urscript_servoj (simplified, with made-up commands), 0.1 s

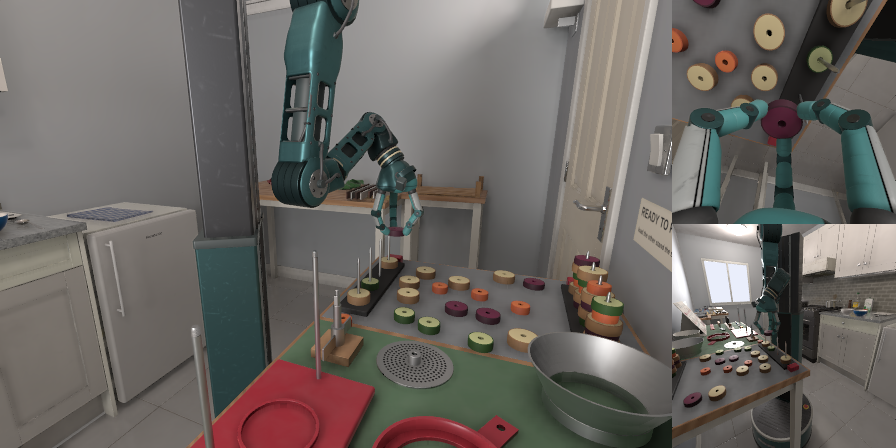R joints -45 -20 139 -43 -109 -112, 248 65 1007, 0 -1 -100, -75 66 0, 38, tips 0 -28 152, 21 12 151, -26 15 152. Torso joints 840. Base. Camera -14 -737 1231, 14 96 -25, 99 -15 -2
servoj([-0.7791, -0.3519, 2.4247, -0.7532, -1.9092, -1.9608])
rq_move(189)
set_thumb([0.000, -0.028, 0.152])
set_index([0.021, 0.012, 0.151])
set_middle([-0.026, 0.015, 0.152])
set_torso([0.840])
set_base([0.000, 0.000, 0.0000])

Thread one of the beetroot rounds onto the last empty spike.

servoj([-0.9435, -0.3718, 2.4437, -0.7438, -1.9096, -1.9569])
rq_move(215)
set_thumb([0.000, -0.005, 0.142])
set_index([0.000, 0.000, 0.139])
set_middle([0.002, -0.004, 0.135])
set_base([0.000, 0.000, 0.0001])
